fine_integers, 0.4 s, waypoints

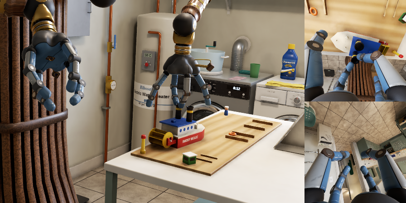R 565 -543 278, 63 -39 -67, 74 3 68, 56, tips 0 -38 179, 38 0 179, 0 38 179, -38 0 179. L 535 125 147, 0 0 -100, 76 -65 0, 21, tips 0 20 178, 116 0 177, -2 -21 178, -116 0 177. Base. Camera 1259 -1305 498, -49 84 -22, 86 52 6
56544,-54343,27849,17424,15335,2983,5647,0,-3826,17919,3782,-5,17879,34,3781,17863,-3766,-24,17914,53535,12496,14728,-28529,-13152,-35,2124,0,2009,17773,11553,-2,17711,-203,-2074,17770,-11564,4,17720,0,0,0

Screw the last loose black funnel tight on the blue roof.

56553,-54324,27855,17427,15337,2980,5628,0,-3821,17920,3776,-5,17872,31,3788,17858,-3748,-19,17912,53535,12429,14672,-28308,-13584,-31,633,-200,608,16972,11592,-1,17639,696,130,16463,-11553,4,17728,-5,-8,3
